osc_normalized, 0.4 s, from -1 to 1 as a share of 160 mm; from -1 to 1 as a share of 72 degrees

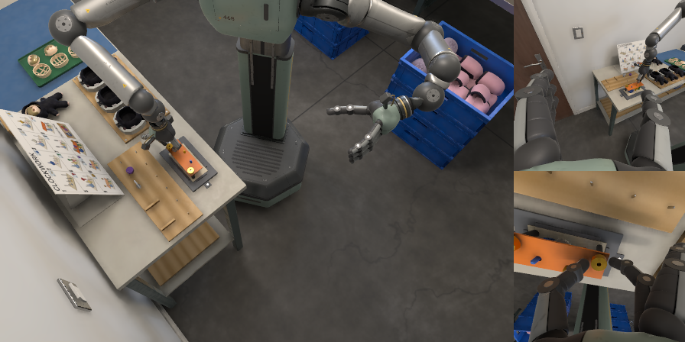R 404 -245 885, 0 0 -100, -29 -96 0, 29, tips 0 -25 145, 23 100 131, 0 22 147, -23 100 131. L 438 344 1271, 52 -82 -25, -86 -51 -10, 126, tips 0 76 145, 23 -74 147, 0 -74 147, -23 -74 147. Base. Camera 1008 266 2175, -41 -12 -91, -24 97 -1

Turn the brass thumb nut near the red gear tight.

[-0.002, -0.004, 0.006, 0.004, -0.006, 0.637, 0.54, 0.000, 0.000, 0.000, 0.000, 0.000, 0.000, 0.000, 0.000, 0.000, 0.000, 0.000, 0.000, 0.000, 0.000, 0.000, 0.000, 0.000, 0.000, -1.00, 0.000, 0.000, 0.000, 0.000, 0.000, 0.000, 0.000, 0.000, 0.000, 0.000, 0.000, 0.000, 0.000, 0.000, 0.000]
